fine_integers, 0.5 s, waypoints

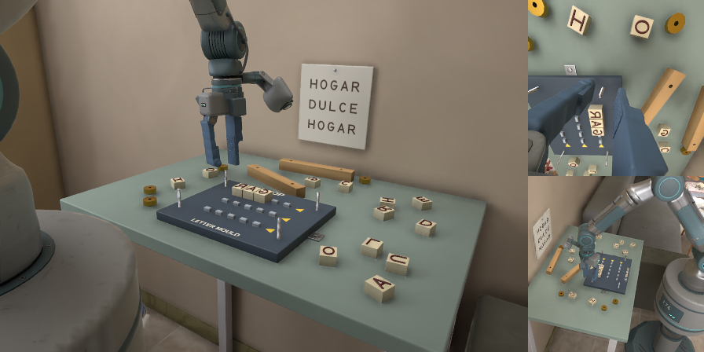R 457 -334 72, -7 -4 -100, 45 -90 0, 34. Base. Camera -348 -220 311, 92 -22 -32, -22 -97 2
45708,-33428,7189,30354,7125,-1157,3437,0,0,0

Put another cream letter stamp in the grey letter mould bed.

55888,-30771,5009,30030,8417,-1376,3444,0,-14,-1
